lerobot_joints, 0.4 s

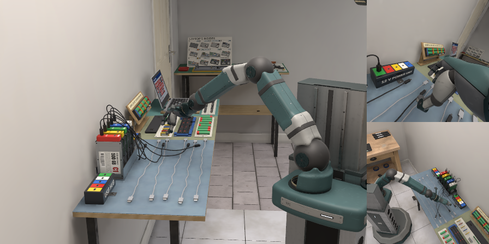R joints 97 35 89 0 31, 5 -720 100, 26 -41 -87, -51 -83 24, 42, tips 14 8 119, 15 86 120, 6 44 75. Torso joints 494. Base. Camera 1325 566 681, -72 -64 -29, -66 75 -2
{"j1.pos": 96.8, "j2.pos": 34.6, "j3.pos": 89.3, "j4.pos": -0.3, "j5.pos": 30.9, "grip.pos": 43, "thumb_x.pos": 13.8, "thumb_y.pos": 8.0, "thumb_z.pos": 118.6, "index_x.pos": 15.2, "index_y.pos": 85.8, "index_z.pos": 119.6, "middle_x.pos": 5.6, "middle_y.pos": 43.7, "middle_z.pos": 74.8, "t1.pos": 494.1, "forward.pos": 0.0, "left.pos": 0.0, "turn_left.pos": 0.0}

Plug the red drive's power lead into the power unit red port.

{"j1.pos": 99.8, "j2.pos": 36.3, "j3.pos": 83.4, "j4.pos": 10.3, "j5.pos": 14.3, "grip.pos": 46, "thumb_x.pos": 14.3, "thumb_y.pos": 7.1, "thumb_z.pos": 119.1, "index_x.pos": 15.2, "index_y.pos": 87.0, "index_z.pos": 119.9, "middle_x.pos": 6.6, "middle_y.pos": 43.7, "middle_z.pos": 73.8, "t1.pos": 494.1, "forward.pos": 0.0, "left.pos": 0.0, "turn_left.pos": 0.0}
